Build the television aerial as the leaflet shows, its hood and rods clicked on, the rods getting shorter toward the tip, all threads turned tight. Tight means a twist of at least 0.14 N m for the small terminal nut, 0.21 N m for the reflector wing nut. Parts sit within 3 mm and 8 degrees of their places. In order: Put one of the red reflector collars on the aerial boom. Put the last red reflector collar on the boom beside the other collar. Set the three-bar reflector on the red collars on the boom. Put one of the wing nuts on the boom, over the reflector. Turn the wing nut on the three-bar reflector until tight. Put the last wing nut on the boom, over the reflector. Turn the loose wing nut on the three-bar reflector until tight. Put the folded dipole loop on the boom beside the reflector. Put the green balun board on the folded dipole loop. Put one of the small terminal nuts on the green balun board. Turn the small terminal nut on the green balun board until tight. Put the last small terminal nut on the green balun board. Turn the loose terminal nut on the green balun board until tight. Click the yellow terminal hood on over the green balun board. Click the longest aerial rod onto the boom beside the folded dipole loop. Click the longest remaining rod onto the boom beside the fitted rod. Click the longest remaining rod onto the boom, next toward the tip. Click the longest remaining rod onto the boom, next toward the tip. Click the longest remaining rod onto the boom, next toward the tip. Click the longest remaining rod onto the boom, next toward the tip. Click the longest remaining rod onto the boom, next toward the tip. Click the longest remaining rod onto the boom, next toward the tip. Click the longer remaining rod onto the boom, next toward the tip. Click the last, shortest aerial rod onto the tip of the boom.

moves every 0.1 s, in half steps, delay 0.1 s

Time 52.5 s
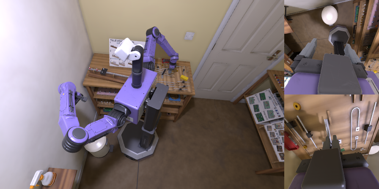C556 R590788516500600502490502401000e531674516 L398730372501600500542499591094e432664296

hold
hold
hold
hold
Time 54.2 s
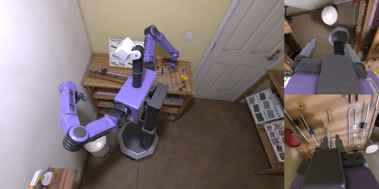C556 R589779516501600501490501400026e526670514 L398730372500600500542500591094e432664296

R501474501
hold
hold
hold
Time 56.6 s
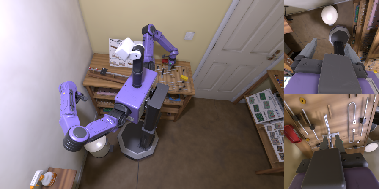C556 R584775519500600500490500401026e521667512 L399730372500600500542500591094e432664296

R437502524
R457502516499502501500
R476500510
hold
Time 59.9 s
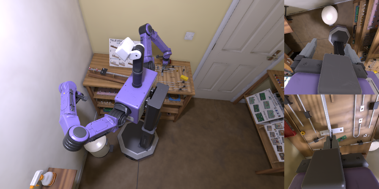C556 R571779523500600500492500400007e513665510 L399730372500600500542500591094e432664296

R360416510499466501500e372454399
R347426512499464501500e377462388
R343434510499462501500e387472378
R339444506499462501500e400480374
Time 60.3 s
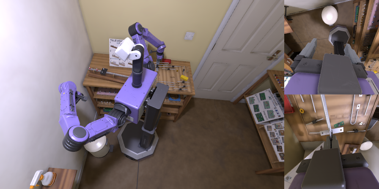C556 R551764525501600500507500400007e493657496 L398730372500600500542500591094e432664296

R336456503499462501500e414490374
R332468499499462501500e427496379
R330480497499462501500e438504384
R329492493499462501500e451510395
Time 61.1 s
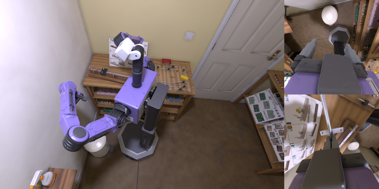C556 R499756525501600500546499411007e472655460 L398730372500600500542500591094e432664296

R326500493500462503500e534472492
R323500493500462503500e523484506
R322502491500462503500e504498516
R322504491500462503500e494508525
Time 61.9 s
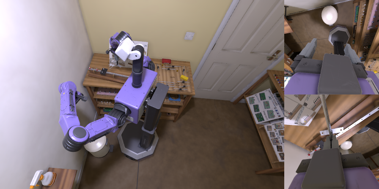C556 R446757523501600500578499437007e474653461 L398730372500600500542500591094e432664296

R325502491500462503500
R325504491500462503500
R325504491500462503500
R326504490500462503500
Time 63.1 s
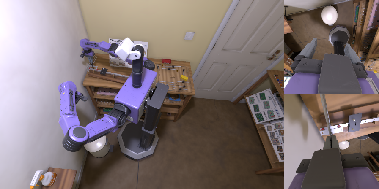C556 R384763519501600500598500478007e455690478 L398730372500600500542500591094e432664296

hold
hold
R500504503
R500508503
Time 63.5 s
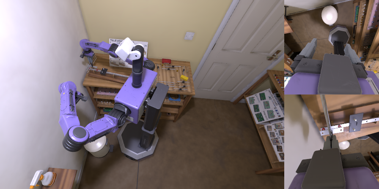C556 R384764519500600500598500478007e455691478 L398730372500600500542500591094e432664296

R500514503
R500514503
R501514501
R500514500
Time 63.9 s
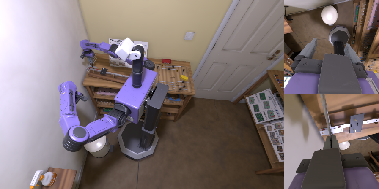C556 R384766520500600500598500478007e455692479 L398730372500600500542500591094e432664296

R501518499
R501520499
R500522500
R500522500
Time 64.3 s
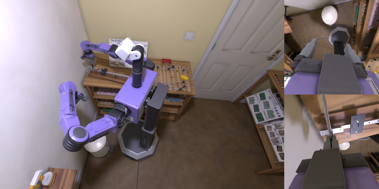C556 R384769520500600500598500478007e454693479 L398730372500600500542500591094e432664296

R500520500
R500516500
hold
hold
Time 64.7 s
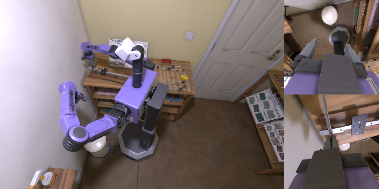C556 R384772520500600500598500478007e454695479 L398730372500600500542500591094e432664296

hold
R500502500500500500511
hold
hold
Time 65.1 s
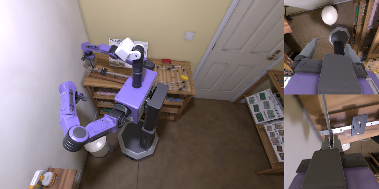C556 R384772520500600500598500478018e454696479 L398730372500600500542500591094e432664296

hold
R500470500
R506440500
R524412505
R555408508
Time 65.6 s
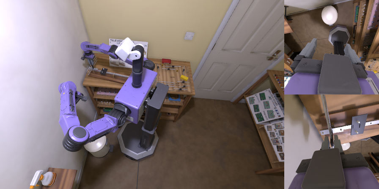C556 R384769520500600500598500478018e454694479 L398730372500600500542500591094e432664296

R596432516e537374464
R634464521e547374463
R661496528e554386467
R675512531499502499500e558402480
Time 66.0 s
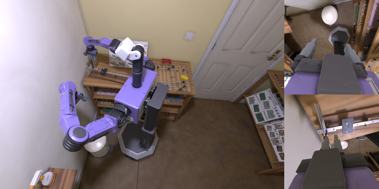C556 R395757522500600501598501478018e459676474 L398730372501600500542500591094e432664296

R681520531
R681522531
R679524530
R679524530
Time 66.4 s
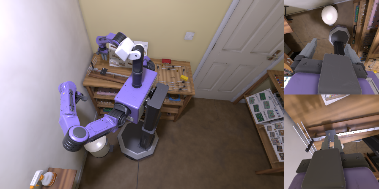C556 R426760527499600500597501477018e471658472 L398730372501600500542500591094e432664296

R681524528
R679524530
R679524530
R679524530
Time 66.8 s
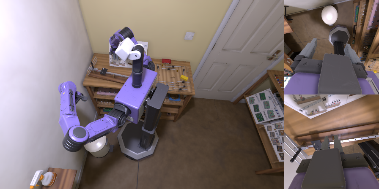C556 R450763532499600500597501477018e479653476 L398730372501600500542500591094e432664296

R679524530
R678524528
R678524528
R679524527
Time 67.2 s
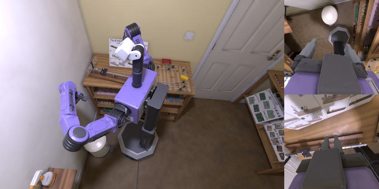C556 R477767537499600500597501477018e492649483 L398730372501600500542500591094e432664296

R679524524
R676524521
R661524517e576508541
R638522514e557512533
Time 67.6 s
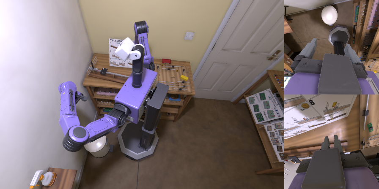C556 R508771541499600500597501477018e509648492 L398730372500600500542500591094e432664296

R607516510e532512525
R586512508e515514521
R593516507e511518526
R614524509e515528538
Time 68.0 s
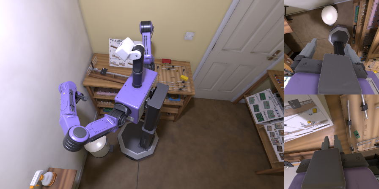C556 R525773543499600500597500477018e514650496 L398730372500600500542500591094e432664296

R641534511e525542551
R660544513e534556564
R668554513e546570570
R668562513e555582572
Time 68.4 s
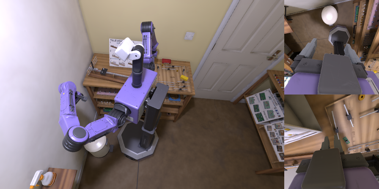C556 R547779544500600499597500477018e519658505 L398730372500600500542500591094e432664296

R664566511e567588566
R653566508e564594560
R623564506e556584546
R585558504e545568532
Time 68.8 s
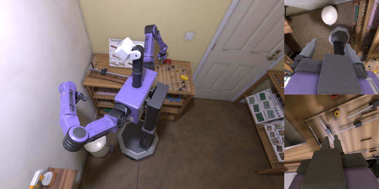C556 R569788546500600499597500477018e527668513 L398730372500600500542499591094e432664296

R547540502e531544517
hold
hold
hold
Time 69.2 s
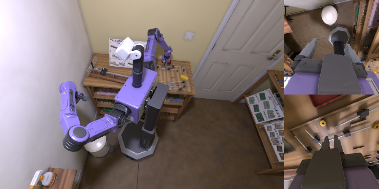C556 R580795547500600500597500477018e533677517 L399730372500600500542500591094e432664296

hold
hold
B499500499
R500500500 B491500491
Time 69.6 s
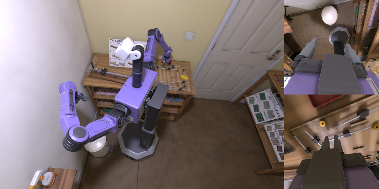C556 R580795547500600500597500477018e533677517 L398730372500600500542500591094e432664296

B479500478
B472501470
L511494497 B476501474
R507500499
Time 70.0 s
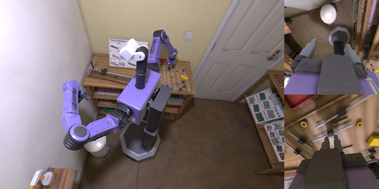C556 R597795538501600500596499471018e545677513 L405730376501600500547500588094e434664297

R493500504 L491504503
hold
hold
hold
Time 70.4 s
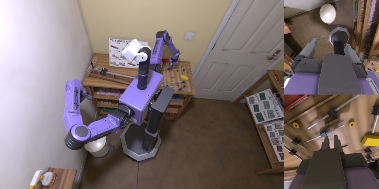C556 R599795537501600500596499471018e551677511 L405731376501600500548500588094e435664298

R510500496
hold
hold
hold
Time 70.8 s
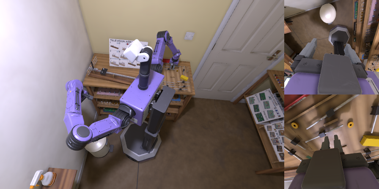C556 R600795537500600500596500470018e551677511 L407730376500600500548500588094e435664298

hold
hold
R513486499500508500500
R525474500501520501506
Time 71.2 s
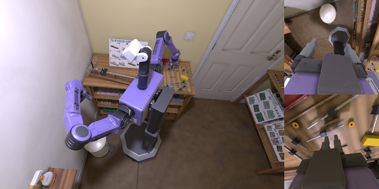C556 R600795537500600500596500470018e550677511 L406730376500600500548500588094e435664298

R557472501500550500500
R591482499500582500506
R623494498499610501500
R640500498500626500506e558586514
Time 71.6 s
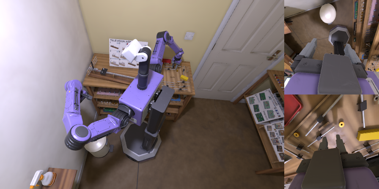C556 R609791537500600500583500445030e552678511 L406730376501600500548499588094e435664298

R647502500500634500500e562596507
R649500498500636500505
R644500497501632499500
R633504497501622499500
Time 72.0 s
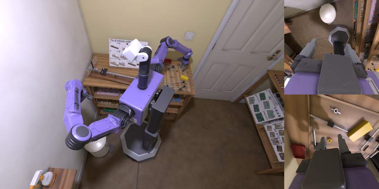C556 R632791537499600500526500403041e562693513 L406730376500600500548500588094e435664298

R600518497501592499500
R565530498500558500500
R534530501
R517522500501512499500
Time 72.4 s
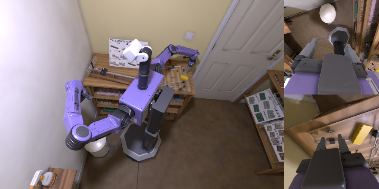C556 R648795537499600500476499403041e575712508 L406730376500600500548500588094e435664298

hold
hold
hold
hold
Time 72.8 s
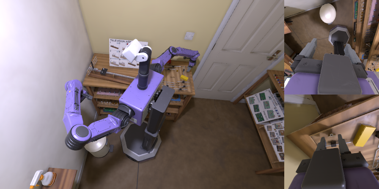C556 R649796537500600500474500403041e575713507 L406730376500600500548500588094e435664298

hold
R499510501500502500500
R497520503
R496530501499502499500
R499534501
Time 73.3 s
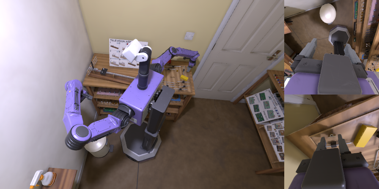C556 R648798537500600500474500404041e576714506 L406730376500600500548500588094e435664298

R500530500
R500524500
R500514500
R499510499
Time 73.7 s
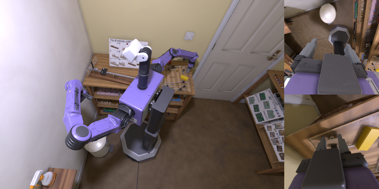C556 R648803537500600500474500404041e577717505 L406730376500600500548500588094e435664298

hold
hold
hold
R500500500500500500460
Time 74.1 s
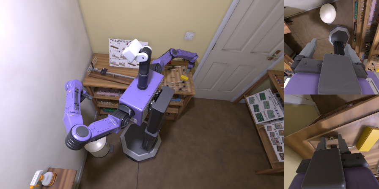C556 R648803537500600500474500404041e577717505 L406730376500600500548500588094e435664298

hold
R501500499
hold
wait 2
R500472500
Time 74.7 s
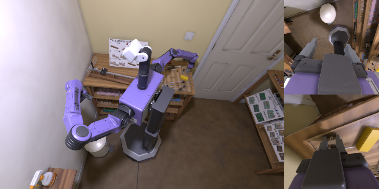C556 R648804537500600500474500404029e577717505 L406730376500600500548500588094e435664298

R499446501
R491426503
R483424503
R469438502
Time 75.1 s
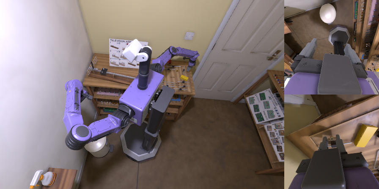C556 R648796537501600500474500404029e575713507 L406730376500600500548500588094e435664298

R453454503
R421464507
R387466512
R357464513
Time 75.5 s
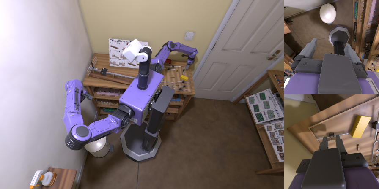C556 R638788538501600501473501404029e565698512 L406730376500600500548500588094e435664298

R339464514499500501500
R331464516
R330466514
R331466516
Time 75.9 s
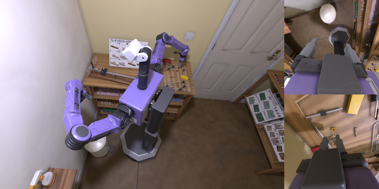C556 R613782541501600501473501404029e548681513 L406730376500600500548500588094e435664298

R331466516
R331464516
R331464516
R333464514
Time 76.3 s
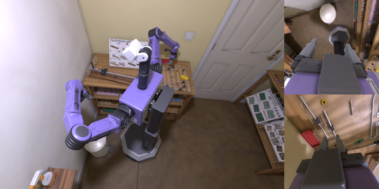C556 R586776543501600500473501404029e529670509 L406730376500600500548500588094e435664298

R333466514
R333466514
R331466516e393476442
R333464517e398482437
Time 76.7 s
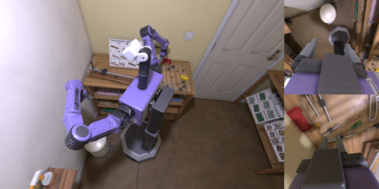C556 R564772545501600500473500404029e516665503 L406730376500600500548500588094e435664298

R334464516e403488435
R334464516e416490434
R339466514e425494437
R358470515e440498444
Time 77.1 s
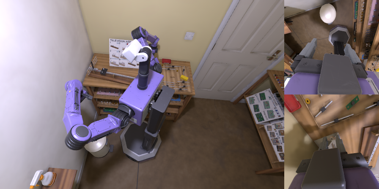C556 R535765548501600500473500404029e498662490 L406730376500600500548500588094e435664298

R385476511e455500457
R426486507
R462492504
hold
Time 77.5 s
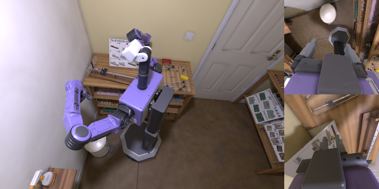C556 R520762549501600500473500404029e492662484 L406730376500600500548500588094e435664298

hold
hold
hold
B500500501
B502500509
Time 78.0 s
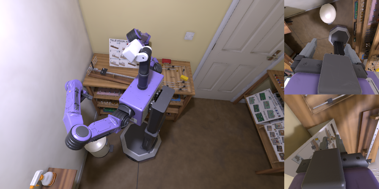C556 R520762549500600500473500404029e492662484 L406730376500600500548500588094e435664298

B505500525
R497500500 L499500499 B508500542
R493498498 L496502496 B510501555
R493498498 B512501564
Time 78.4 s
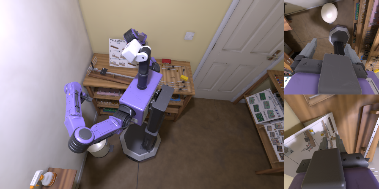C556 R507762550500600500480500402029e484662483 L406730369500600500542500591094e439664293

R496498499 B513501567
B513501565
R500500500 B511501559
B509500548
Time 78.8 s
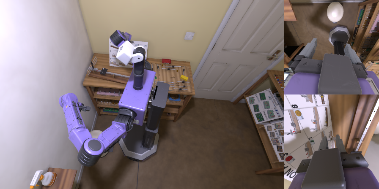C556 R470762546500600500499500400029e460662476 L406730349500600500524500597094e454664281

R503500500 B505500533
R504500501 B502500517
R506500503 L503498503
R507500504
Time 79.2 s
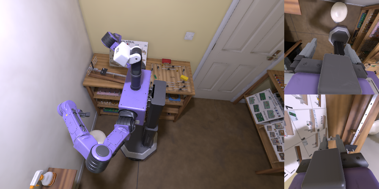C556 R452762541500600500509500400029e449662471 L407730339500600501514499599094e462664276

hold
R500500500
hold
hold
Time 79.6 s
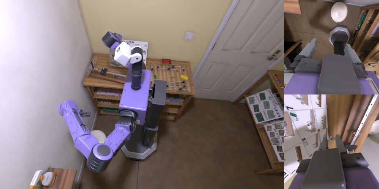C556 R452762542500600500509500400029e449662471 L408730339500600500514500599094e462664276

hold
hold
hold
hold
